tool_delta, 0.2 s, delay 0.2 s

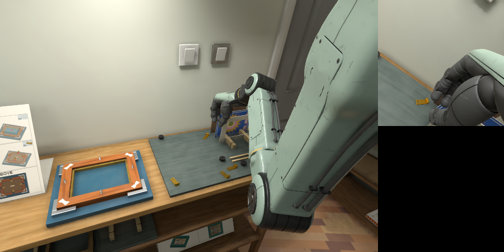R 142 417 731, -7 98 17, -37 -19 91, 13, tips 20 40 149, 31 72 150, 8 72 150, -13 48 79. Base. Camera 588, 3 52 85, 100 -5 0

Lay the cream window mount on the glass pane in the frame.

R389525485506500501501t500500501m500500500r500500500 B500500500
